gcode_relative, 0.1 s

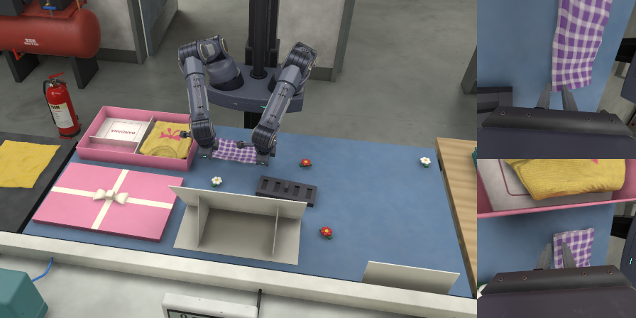R 536 -117 36, -43 0 -90, -90 -1 43, 20. L 534 105 37, -44 0 -90, -90 -1 44, 21. Base. Camera 1776 214 1213, -72 -12 -69, -17 98 0

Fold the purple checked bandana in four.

T1 G91 G1 X2.0 Y0.9 Z7.2 A0.6 B-0.4 C1.0 S22.6
T2 G91 G1 X0.1 Y-0.3 Z7.5 A0.6 B-1.0 C1.2 S20.9
